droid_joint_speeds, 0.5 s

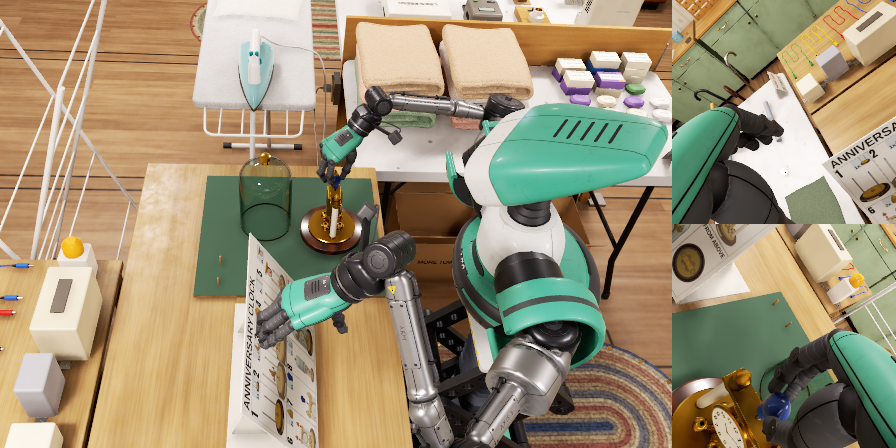R joints 129 122 -119 131 88 -66 -21, 340 -384 217, 3 -4 -100, 86 51 0, 19, tips 15 28 124, 24 62 125, 6 63 125, -10 43 56, -22 42 51. L joints 89 53 -36 113 74 -115 45, 436 240 492, 0 0 -100, -100 0 0, 96, tips 15 12 123, 21 -106 124, 4 -106 125, -13 -107 122, -28 -104 102. Torso joints 292. Base. Camera 473 801 1336, -8 -67 -73, -100 4 7

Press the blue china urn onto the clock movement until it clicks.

[-0.02, 0.04, 0.01, 0.00, -0.01, 0.01, -0.04, 0.96, 0.000, 0.000, 0.000, 0.000, 0.000, 0.000, 0.000, 0.000, 0.000, 0.000, 0.000, 0.000, 0.000, 0.000, 0.000, 0.00, 0.00, 0.00, 0.00, 0.00, 0.00, 0.00, 0.00, 0.000, 0.000, 0.000, 0.000, 0.000, 0.000, 0.000, 0.000, 0.000, 0.000, 0.000, 0.000, 0.000, 0.000, 0.000, 0.000, 0.000, 0.000, 0.000]
